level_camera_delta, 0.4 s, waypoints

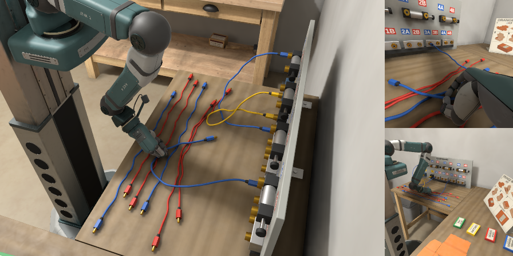R -88 864 748, 57 80 19, 32 0 -95, 0, tips 18 34 108, 19 49 108, 7 45 63. Base. Camera 874, 0 71 71, 100 0 0

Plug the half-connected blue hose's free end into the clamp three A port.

R501499500500500502512t500493498i498518499m500499510 B500500500
